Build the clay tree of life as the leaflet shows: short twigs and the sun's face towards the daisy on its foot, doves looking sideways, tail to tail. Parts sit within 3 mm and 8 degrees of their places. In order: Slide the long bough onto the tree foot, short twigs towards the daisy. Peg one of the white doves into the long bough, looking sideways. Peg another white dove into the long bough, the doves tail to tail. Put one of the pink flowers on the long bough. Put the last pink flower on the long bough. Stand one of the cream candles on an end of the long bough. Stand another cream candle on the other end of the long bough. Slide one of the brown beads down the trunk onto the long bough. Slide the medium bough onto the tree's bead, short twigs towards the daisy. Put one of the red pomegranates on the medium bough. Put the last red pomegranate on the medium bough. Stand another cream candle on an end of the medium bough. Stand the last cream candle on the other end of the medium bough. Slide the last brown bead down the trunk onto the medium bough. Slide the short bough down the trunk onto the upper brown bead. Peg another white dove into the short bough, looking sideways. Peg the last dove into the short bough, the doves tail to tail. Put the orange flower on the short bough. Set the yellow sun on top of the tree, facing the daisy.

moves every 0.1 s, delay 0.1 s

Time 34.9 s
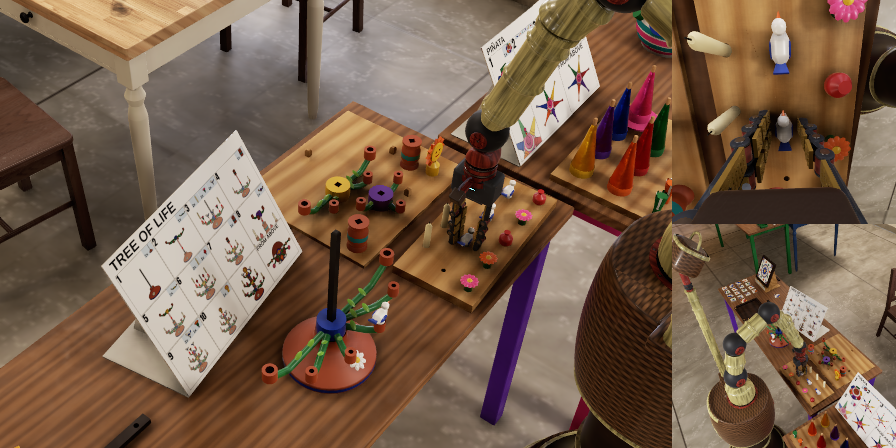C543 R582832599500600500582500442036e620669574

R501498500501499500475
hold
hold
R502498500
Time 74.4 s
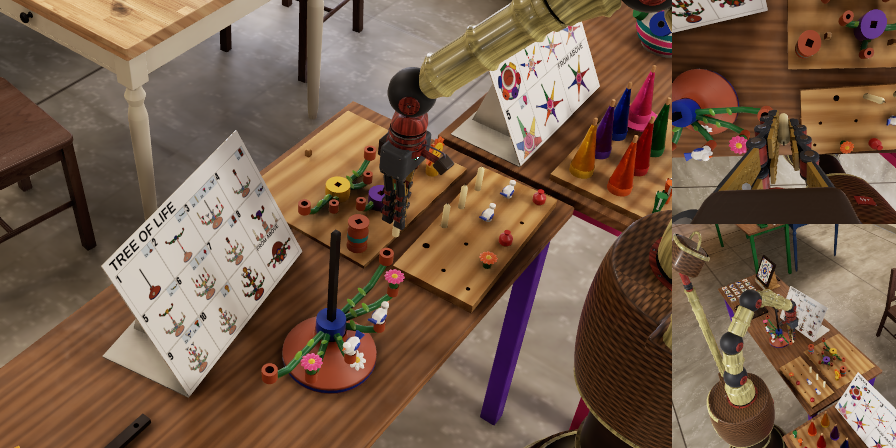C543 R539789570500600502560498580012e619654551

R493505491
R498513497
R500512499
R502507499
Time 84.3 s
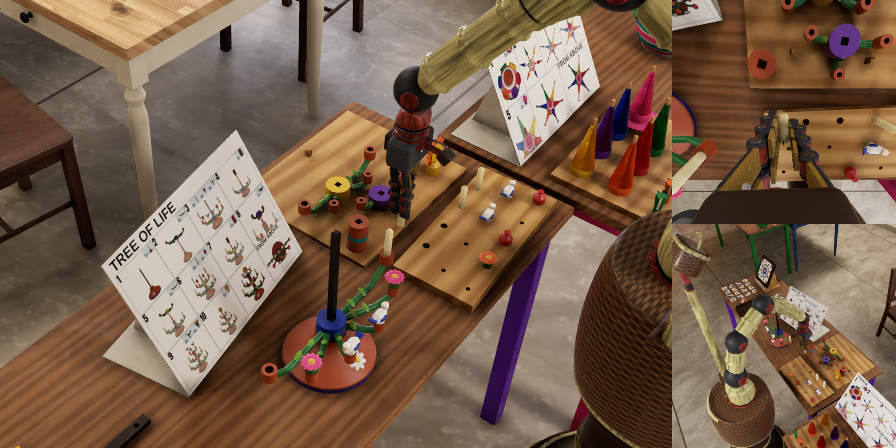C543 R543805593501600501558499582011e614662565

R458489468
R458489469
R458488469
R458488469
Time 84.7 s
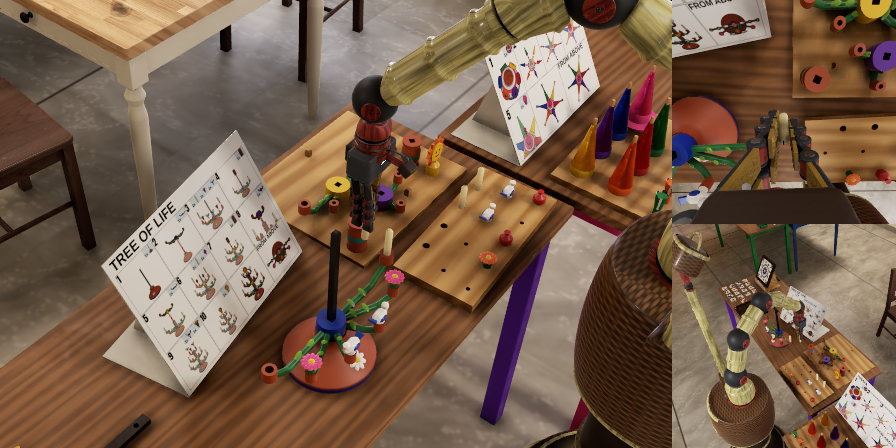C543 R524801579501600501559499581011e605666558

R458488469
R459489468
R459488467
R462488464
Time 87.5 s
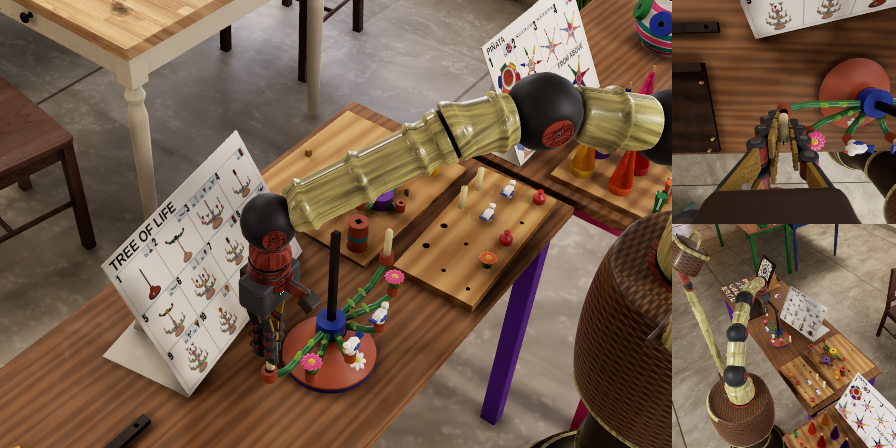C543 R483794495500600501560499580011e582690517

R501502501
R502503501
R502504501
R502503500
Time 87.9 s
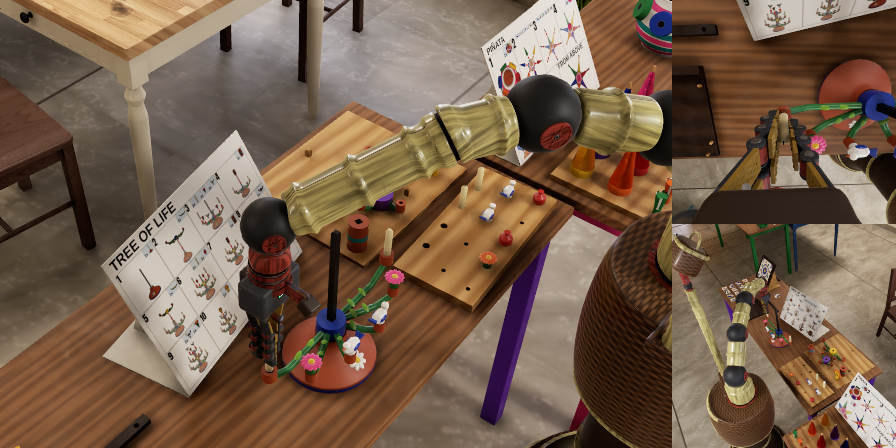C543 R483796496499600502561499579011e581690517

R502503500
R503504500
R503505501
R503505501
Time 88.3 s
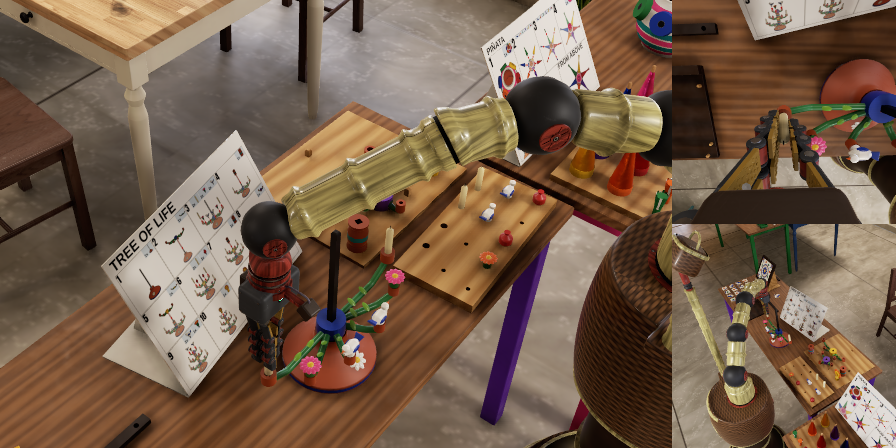C543 R483798495499600502561500579011e581691517

R502502500
R502500500
R503499500
hold
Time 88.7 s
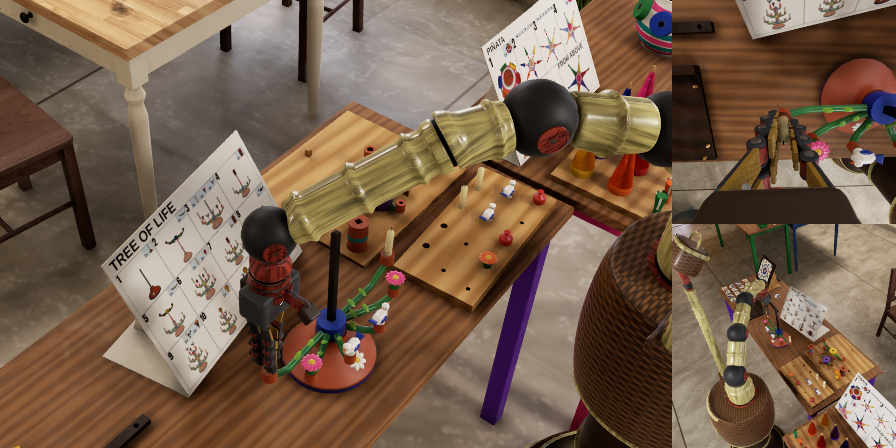C543 R483800495499600502561499579011e580692516

R502498500
hold
R501498500500500500514
hold
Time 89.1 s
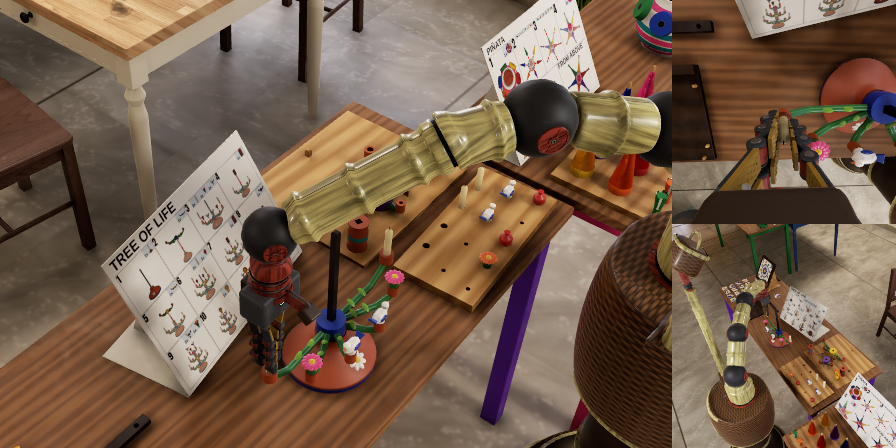C543 R483800495499600502561499579011e580692516

hold
hold
hold
hold
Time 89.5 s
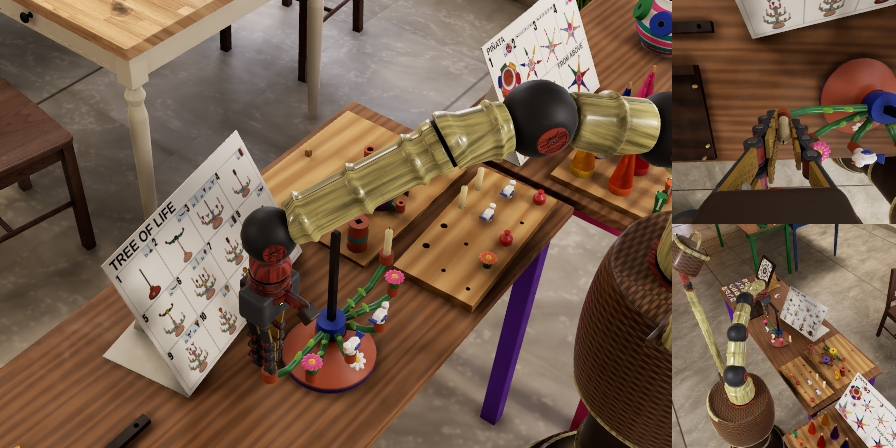C543 R483800495499600502561499579019e580692516

hold
hold
R502496500
R502491500
R502483500
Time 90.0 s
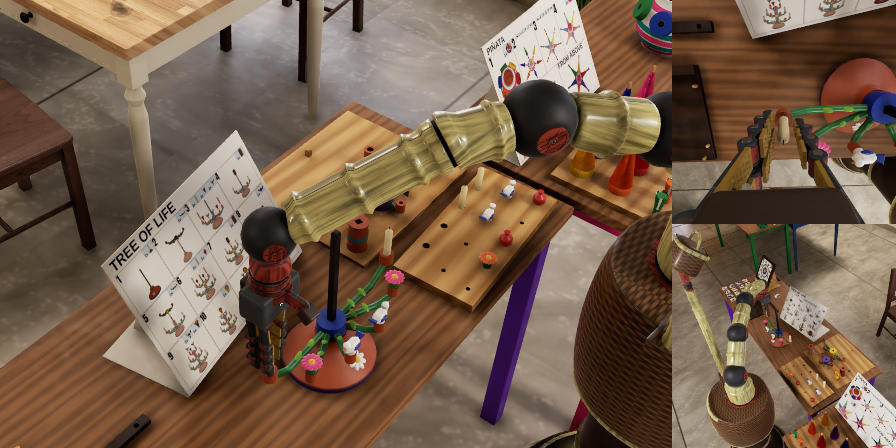C543 R483800495499600502561499579025e580692516

R503469500
R503458500
R502459504500501500500
R501469510501503501531
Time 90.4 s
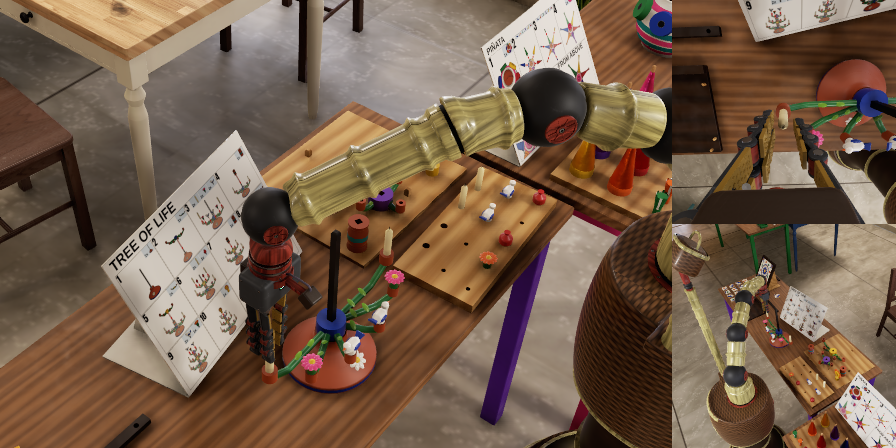C543 R483788495499600502561499579025e583687517

R501486524502507502500
R501499537503510503500
R502507547504512504500
R501507551505514504500
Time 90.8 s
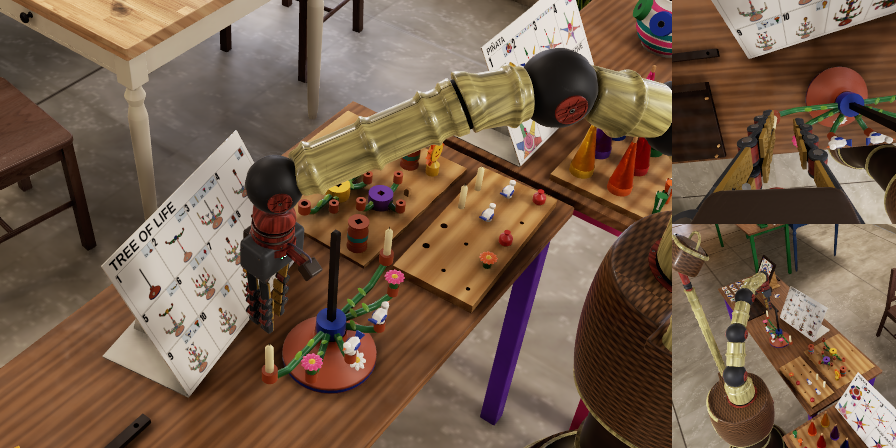C543 R483782505496600504568499573026e586681521

R502508552505515504500
R502509551505514504500
R502509551506514504500
R502509552506514503500
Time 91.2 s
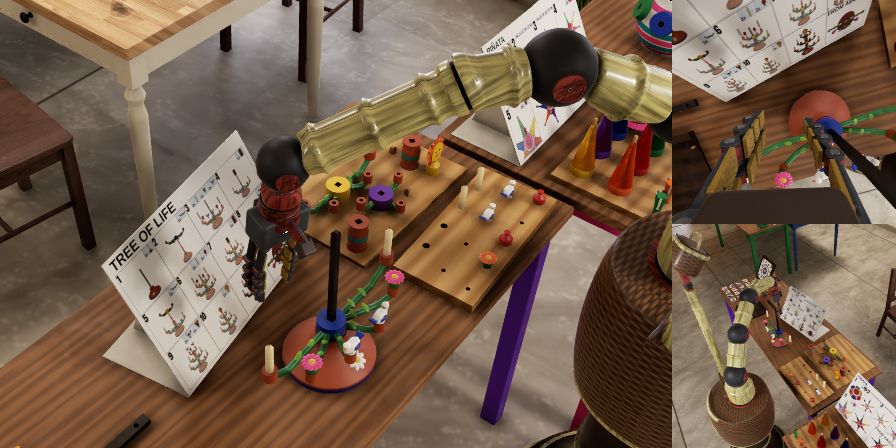C543 R483786528492599512582500557055e587679529

R502509552506514503500
R502509552507514503500
R503509552507514502500
R504509551507514502500
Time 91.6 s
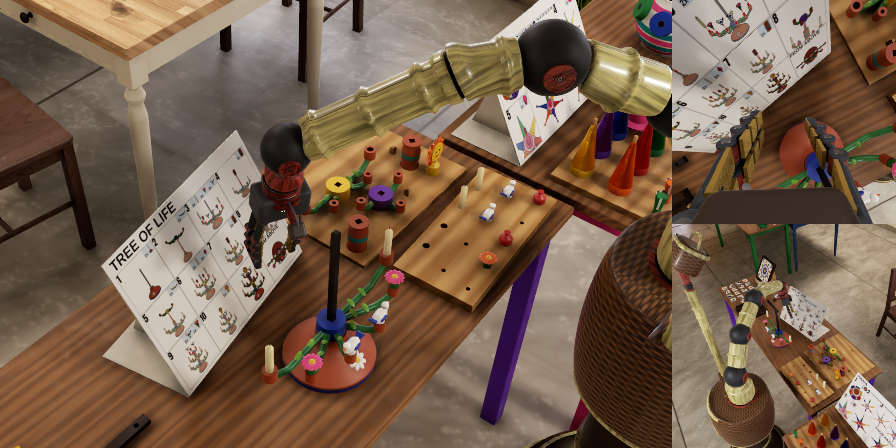C543 R483791551491597523592499538056e586681537

R509509550507515502500
R516509549507515502500
R525509546507515501500
R532508541507514501500
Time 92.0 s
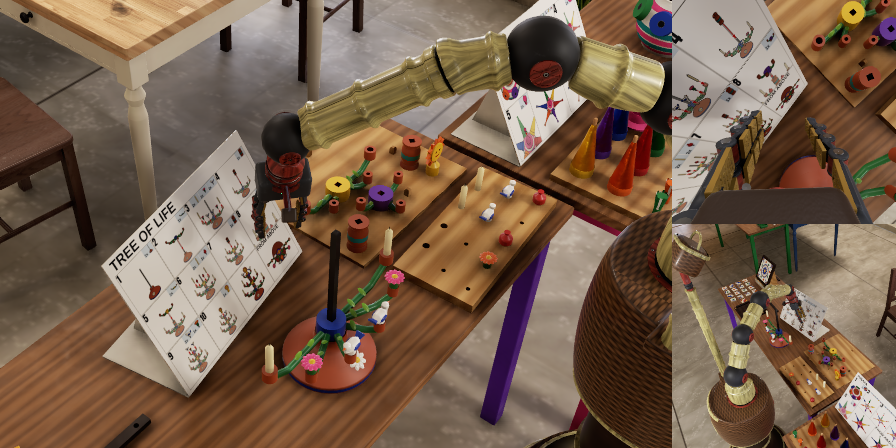C543 R486796573495594533599499517056e585683544

R539507535507514500500
R544508529507513500500
R547507524506512499500
R549507521506511499500
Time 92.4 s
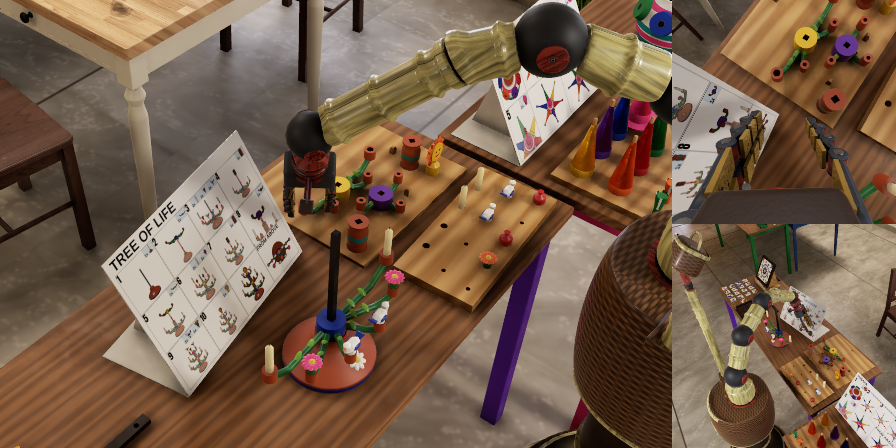C543 R501800589502591542600500496056e589680549

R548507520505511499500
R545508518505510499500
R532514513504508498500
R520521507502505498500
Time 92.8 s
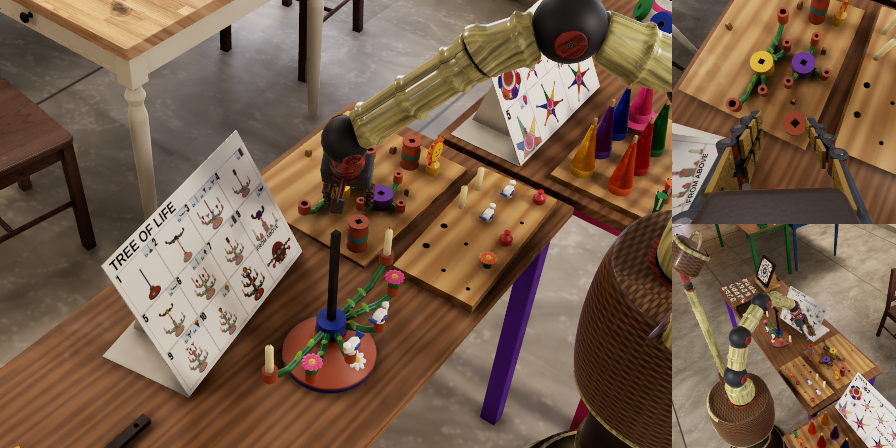C543 R521804598510587548598500480056e595676551

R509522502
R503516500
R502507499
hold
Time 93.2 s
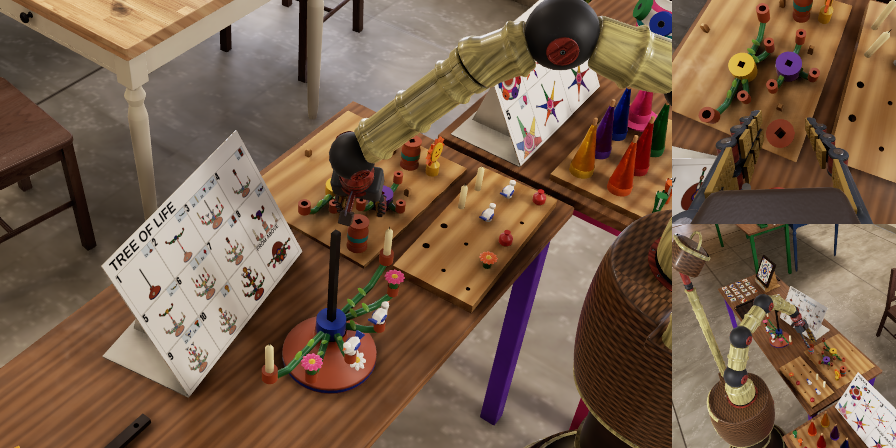C543 R526813600513586549597499476056e593681553

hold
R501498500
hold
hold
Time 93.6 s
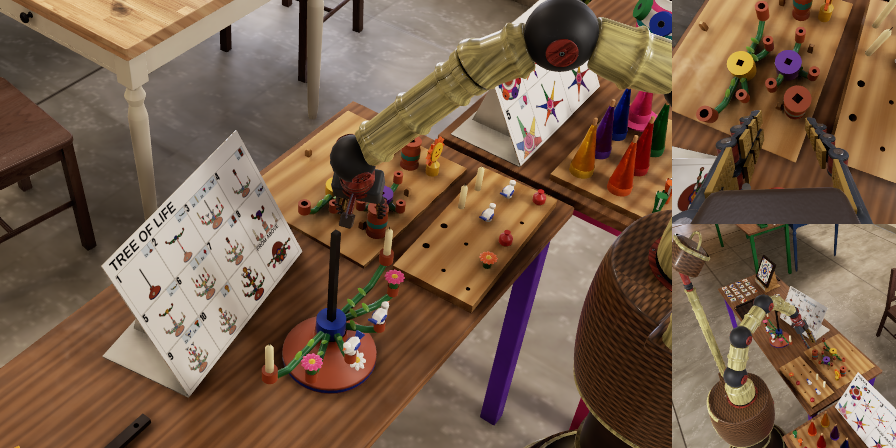C543 R526813600513586549597499476056e593681553

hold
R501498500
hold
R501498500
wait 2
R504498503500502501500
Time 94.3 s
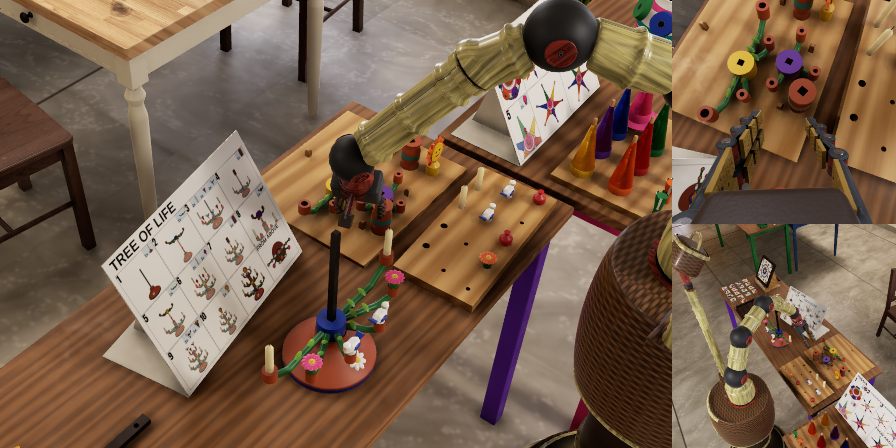C543 R526814600513586549597499476056e592681553

R508497508500505501500
R514497515500509500500
R519496522500513500500
R521496525500515501500
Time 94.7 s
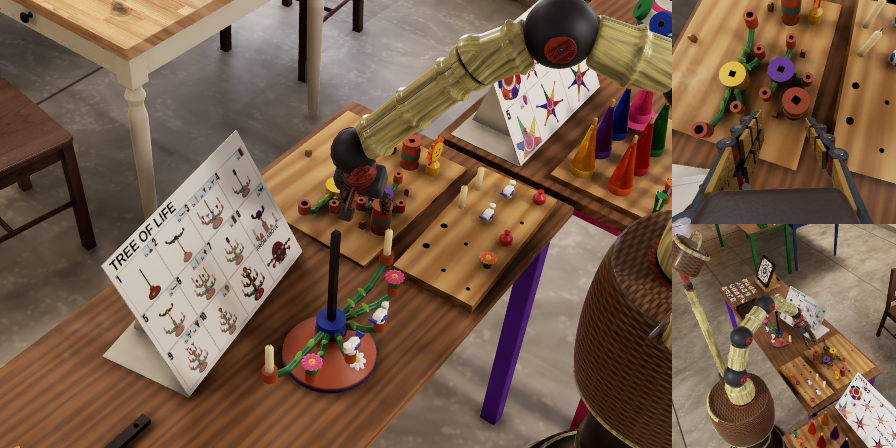C543 R530813605518586547594499466056e593681555

R520496523500515501500
R516497517500511500500
R510497510500506500500
R505497504500503500500
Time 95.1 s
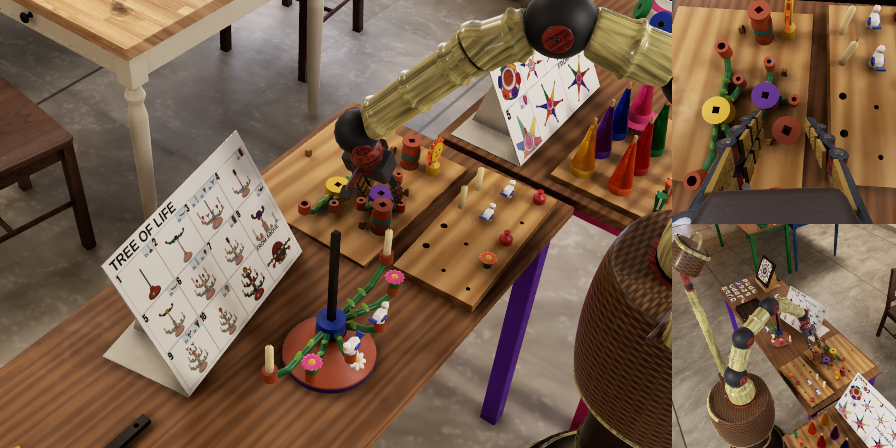C543 R537813614525587543586500449056e594681561

hold
hold
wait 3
R503498500
hold
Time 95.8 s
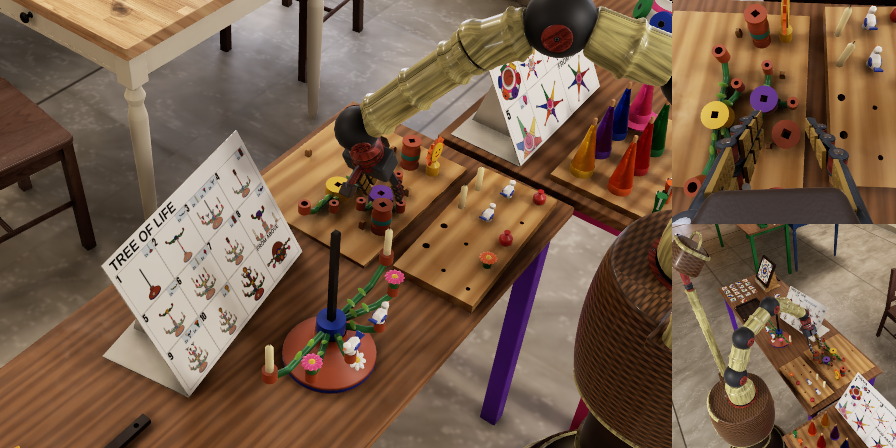C543 R537812614526587542585500447056e594681562

hold
hold
R501504500500498500500
R502511500500496500500
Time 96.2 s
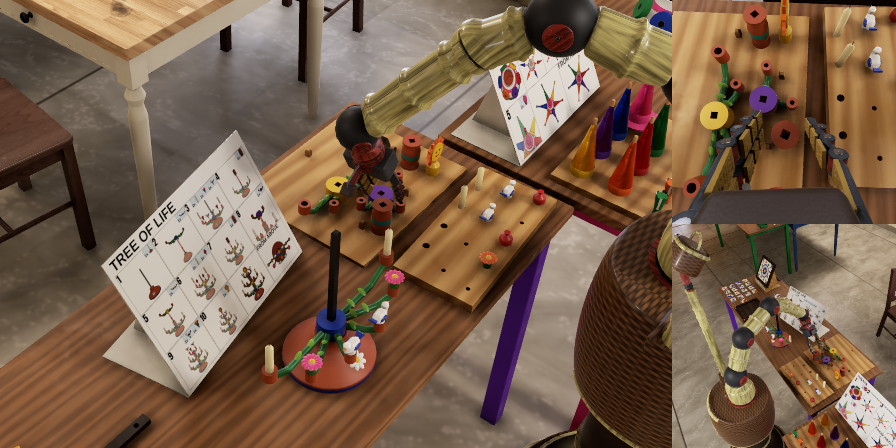C543 R538812614526587542585500448056e595681562

R502518499
R501522499500498500500
R502523500
R502520500
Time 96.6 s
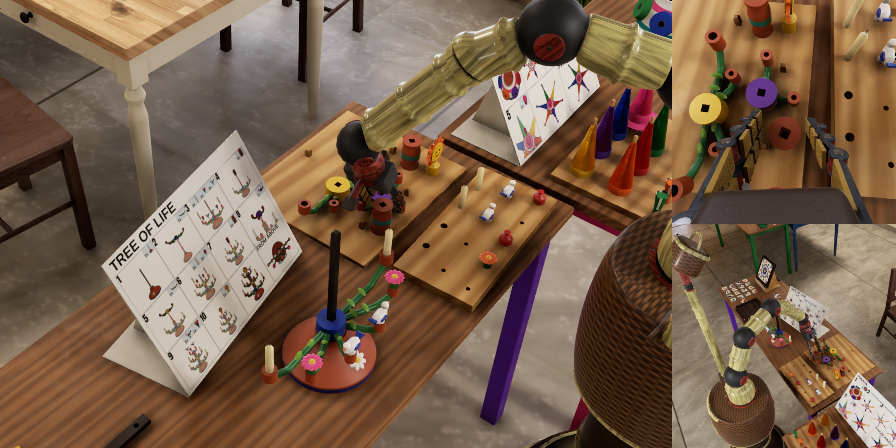C543 R538822614525587543587499451056e592686563

R502514500
R502509500
R501503500
hold
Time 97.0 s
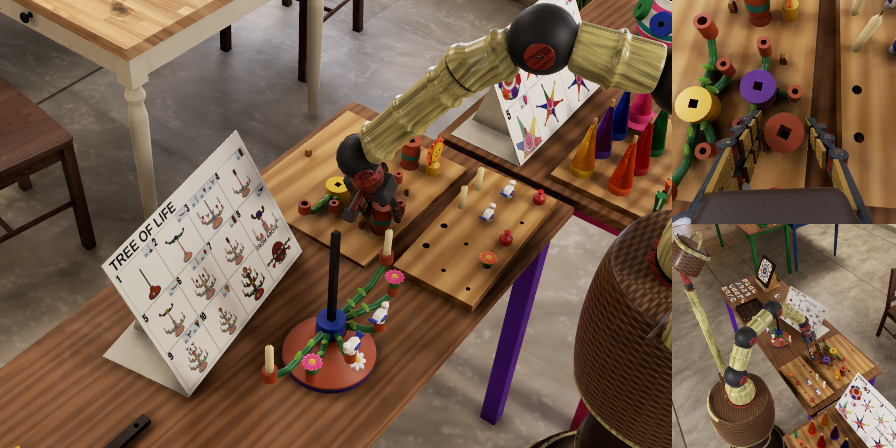C543 R538828614525587544587499451056e590690563

hold
R502499500500500501478
hold
hold
hold
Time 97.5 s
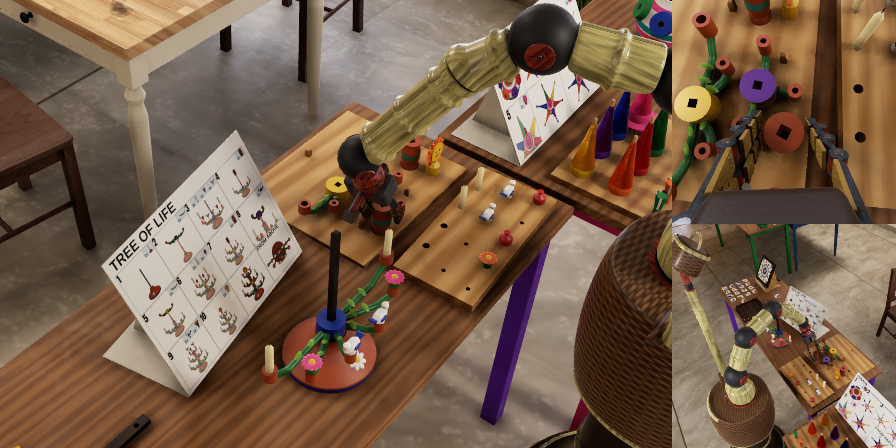C543 R538828614524587544587500451056e590690564

hold
hold
hold
hold
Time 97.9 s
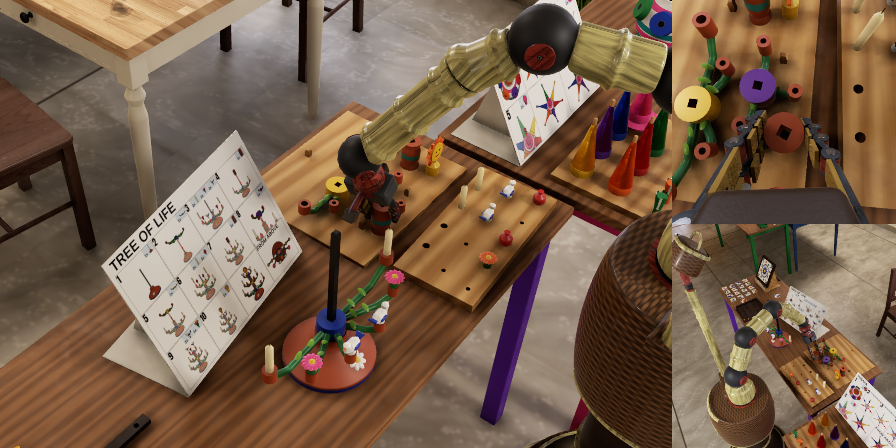C543 R538828614524587544587500451042e590690564

hold
R501498499500500500491
hold
R501498500
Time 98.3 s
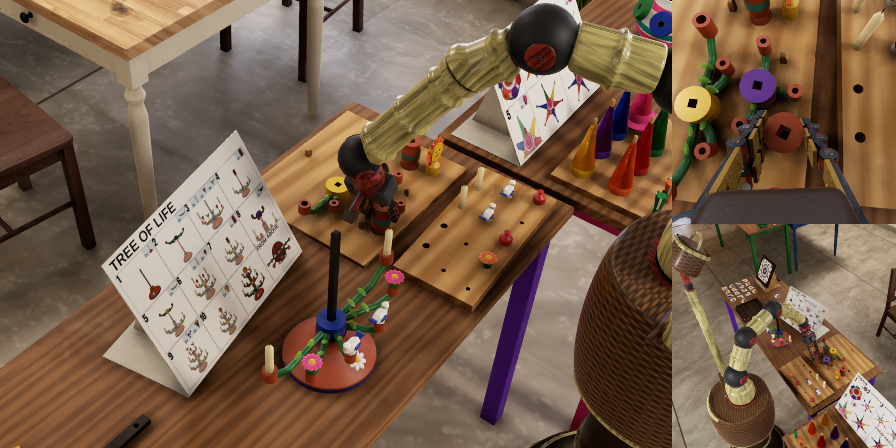C543 R538828614524587544587500451042e590690563

hold
hold
hold
hold
R502491500
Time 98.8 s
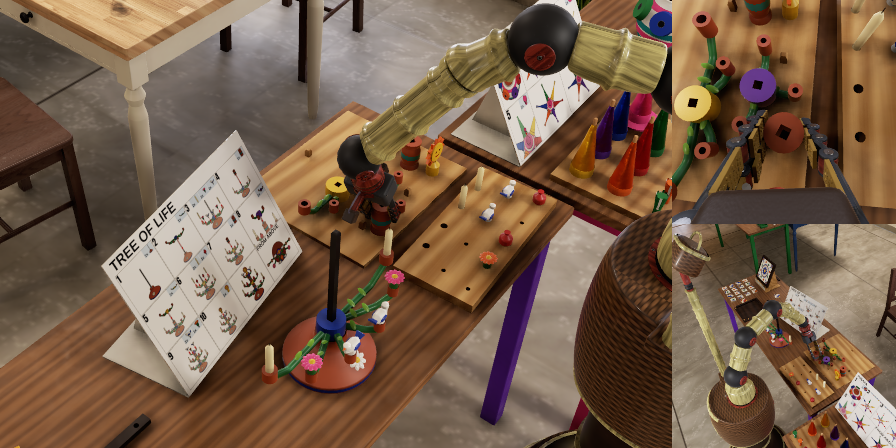C543 R538828614524587543587500452042e590691563

R502483500
R501472500
R500465498
R497458489500499500500
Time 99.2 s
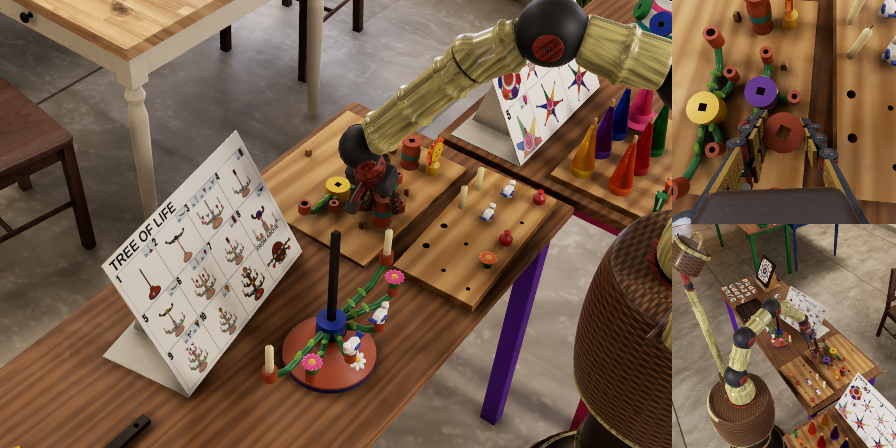C543 R538820614524587544588501452042e592686563

R494455479500497499500
R490456468500496499500
R488461462500495499500
R487463460500495500500
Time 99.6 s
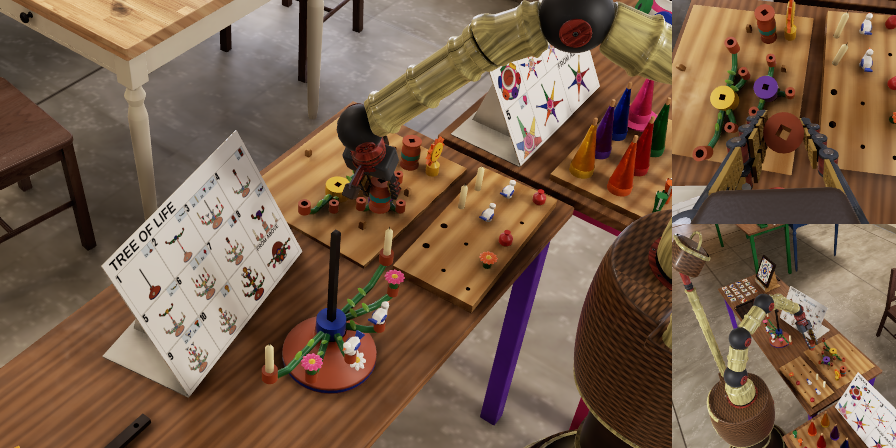C543 R535802604522587545590500456042e598675556

R487462460500495500500
R488462459500495500500
R487462459500495500500
R487462459499495500500
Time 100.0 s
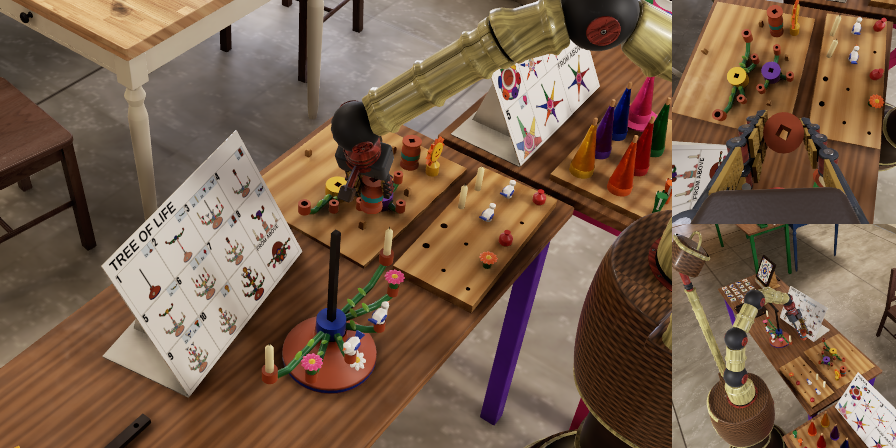C543 R529786586518586547593501463042e603668546

R487463460499495500500
R488463460500495500500
R488462459500495500500
R487461459500495500500
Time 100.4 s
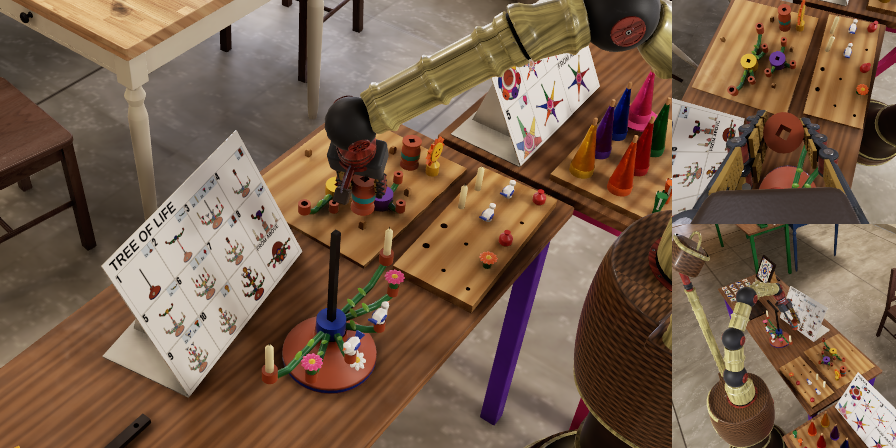C543 R523771568514586548596501471042e606662538

R487462460500495500500
R487463461500495500500
R488463460499495500500
R488462460499495500500
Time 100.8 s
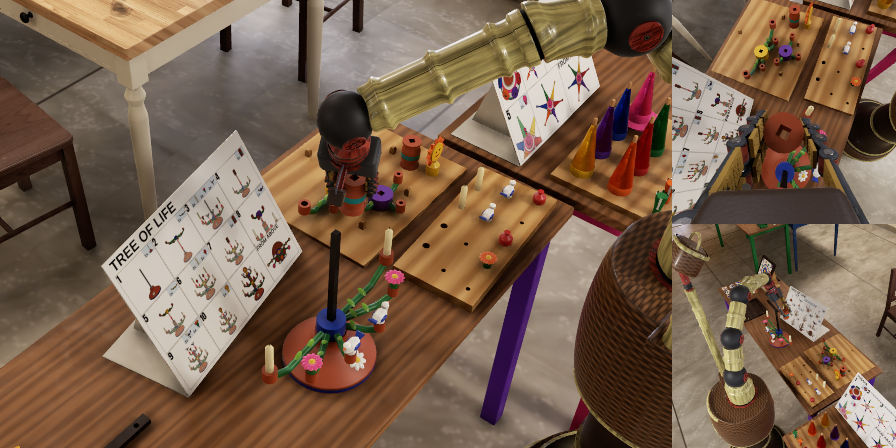C543 R517755551510586549598501478042e608659530

R488463461500495500500
R490468465500495500500
R492475471500496500500
R495492481
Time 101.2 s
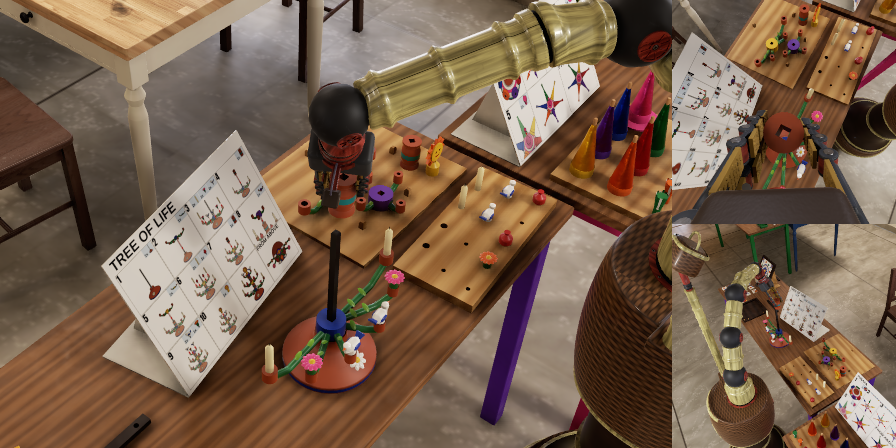C543 R511741534506587550599501486042e608659524

R498509490500499500500
R500518497
R501516499
R503508500
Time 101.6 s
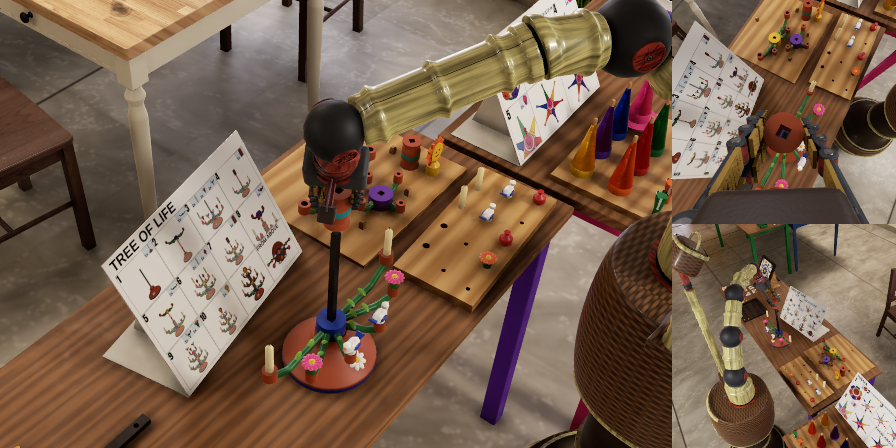C543 R509745530506586550599501487042e606661521

hold
hold
hold
R501498500
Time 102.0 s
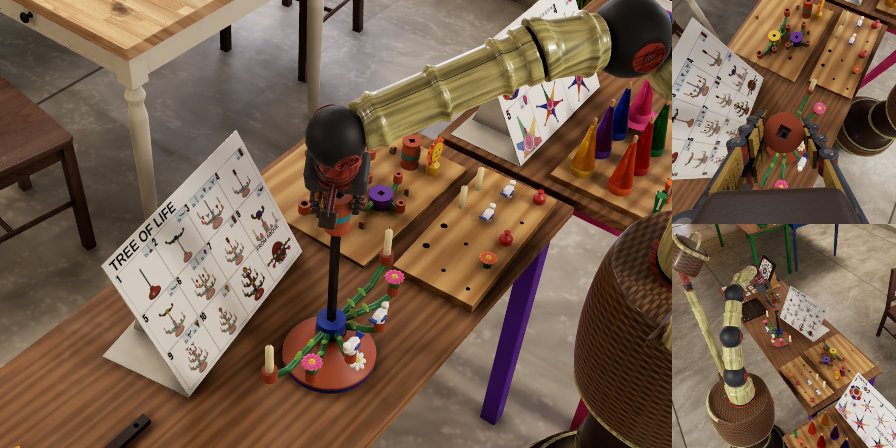C543 R510747530506587550599501487042e606661521

R501499500
R501500501
R502502501
R502502501499500500500
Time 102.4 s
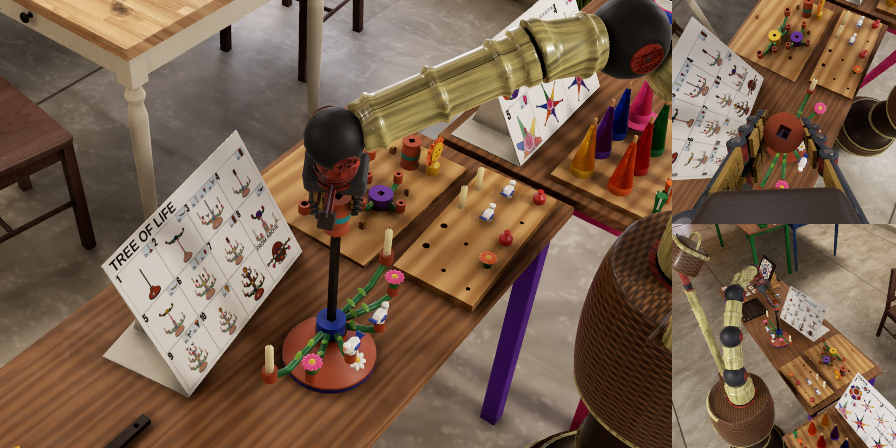C543 R509747530506587550599501487042e605662521

R502502501
R502502501
R502503500
R502503500
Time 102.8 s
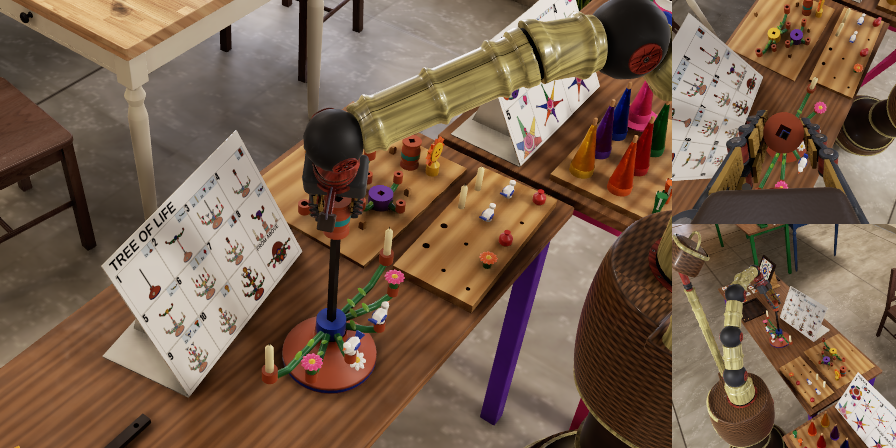C543 R510749531506587549599501487042e605662521

R502503500
R502503500
R502502500
R502501500
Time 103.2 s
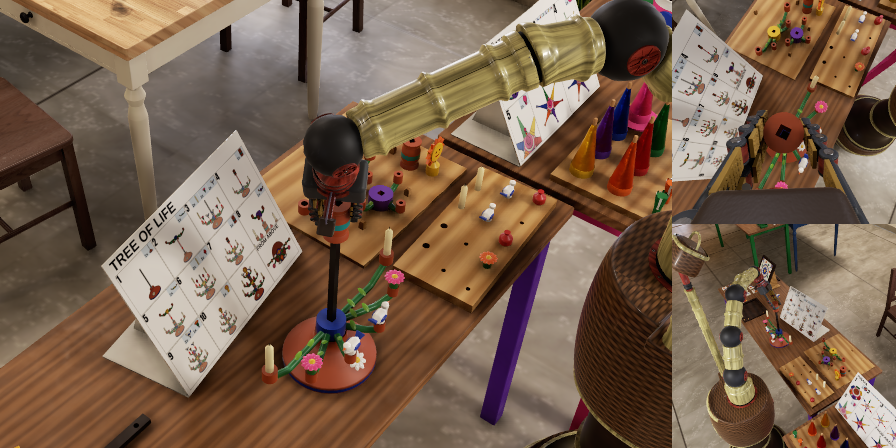C543 R509752531506587549599501487042e605663521

hold
hold
hold
R502504500
R502513500
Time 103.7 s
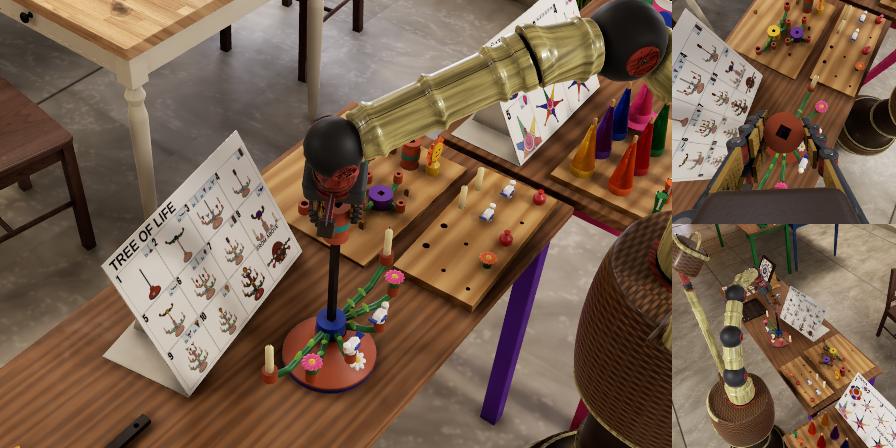C543 R509752531506587549599501487042e604663521

R502523500
R502529501
R502533501
R502534501
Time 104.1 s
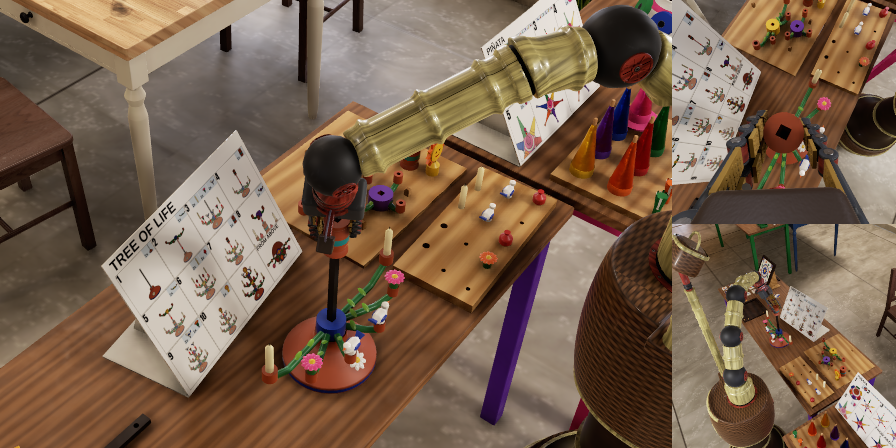C543 R509762531506587549599501487042e602666520

R502534501
R502534501
R502534501
R502534501
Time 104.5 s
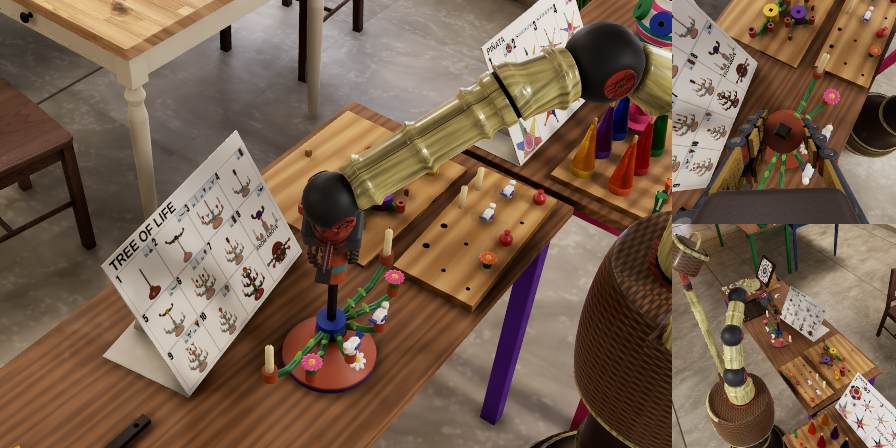C543 R509778531506587549599500487042e598672519

R503534501
R503533501
R503530501
R503526501
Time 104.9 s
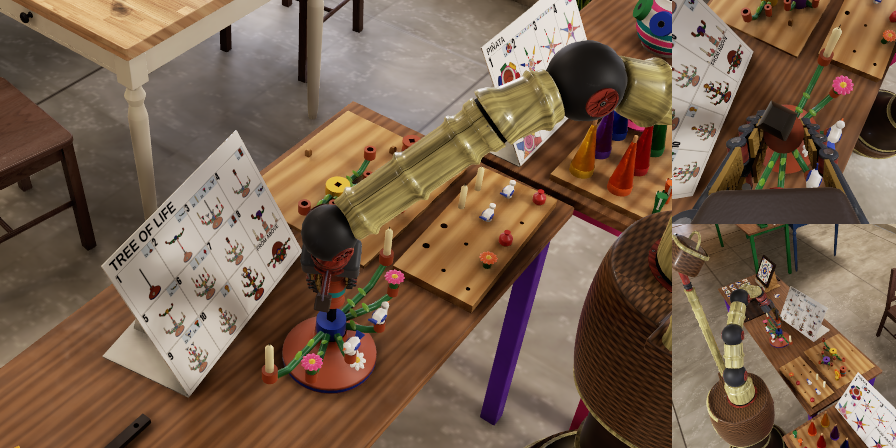C543 R509793531506587549599500487042e593678518

R503518501
R502510501
R502505502
R502504501
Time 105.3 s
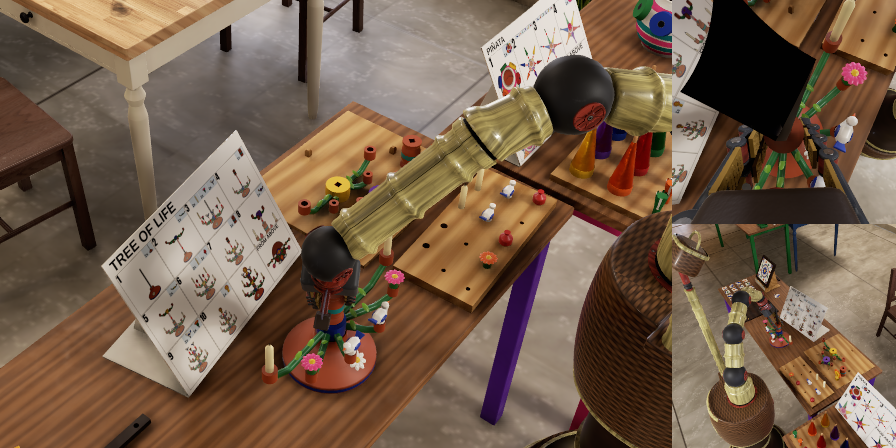C543 R509803531506587549599500488042e591683517

hold
R503500501
hold
hold
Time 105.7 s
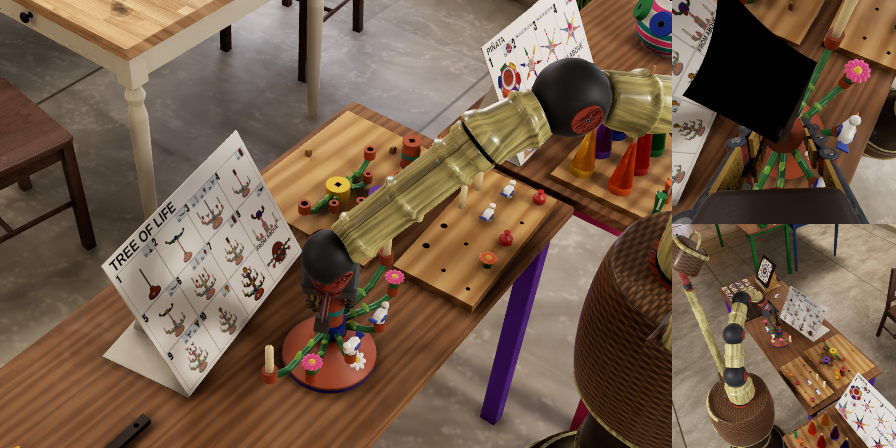C543 R509804531506587549599501488042e590684517

R502498500
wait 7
R502498500500500500513
hold
hold
hold
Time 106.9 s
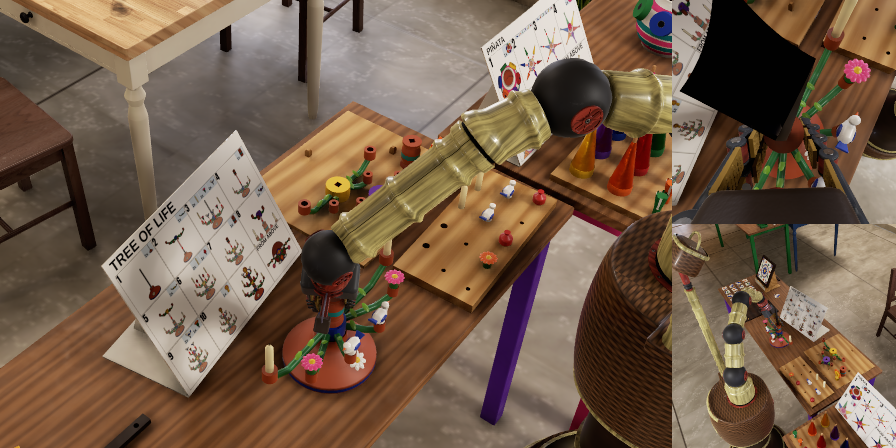C543 R509804531506587549599500488042e590684517

hold
R501498500
hold
hold
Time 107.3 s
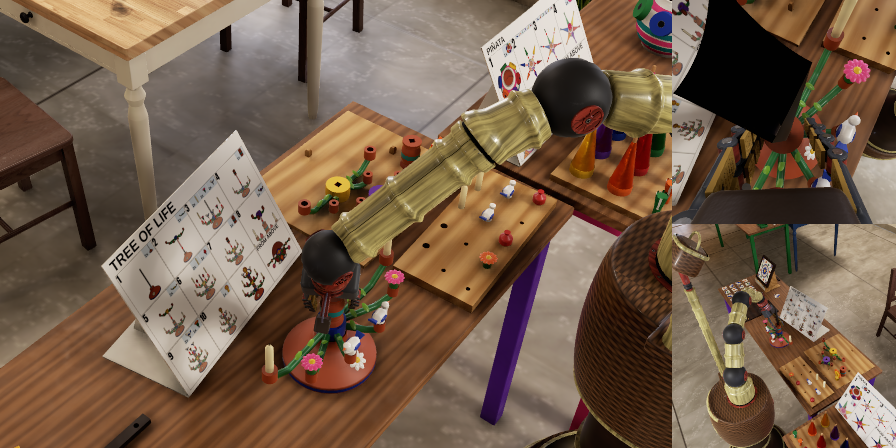C543 R509804531506587549599500488055e590684517

R501496500
R502490501
R503481501
R502468501
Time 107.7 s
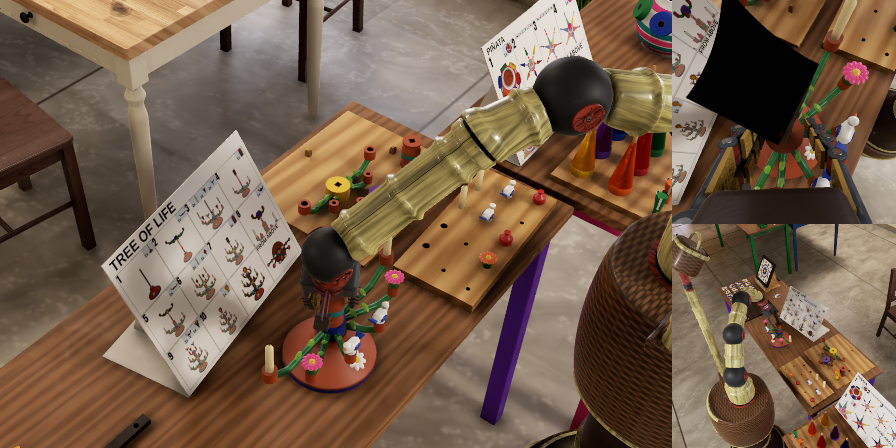C543 R509802531506587549599500488055e590683517

R502456501
R501451503
R501454508500501500511
R502468521500504500500
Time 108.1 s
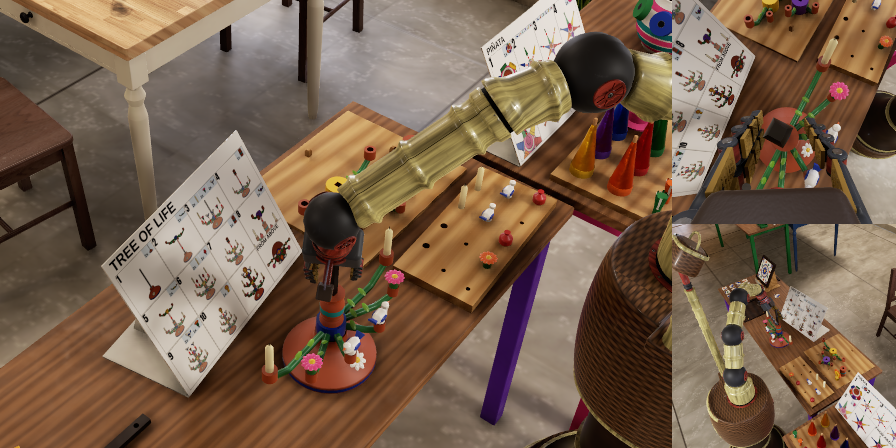C543 R510784532505587549599501488055e596675519

R503482534500506499500
R503494545500506499500
R503500550500507500500
R504503552500508500500
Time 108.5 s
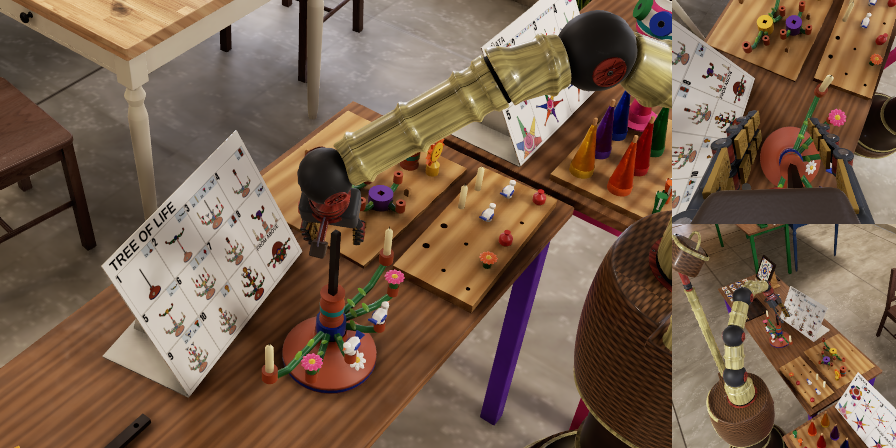C543 R510778548510587548598500479066e597671526

R505503552500507500500
R504503552500507500500
R504504551501507501500
R504507551501507501500
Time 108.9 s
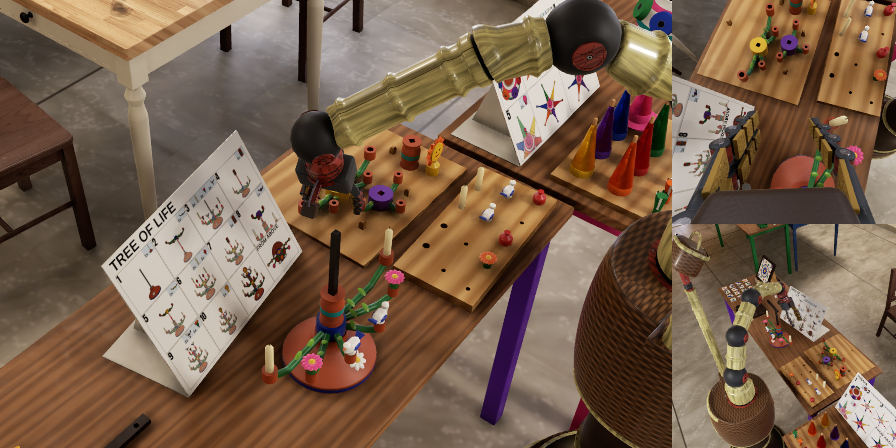C543 R511780571516588546595500468066e595672537

R505510551500507500500
R504512551500507500500
R503513550500507501500
R504515549501507501500
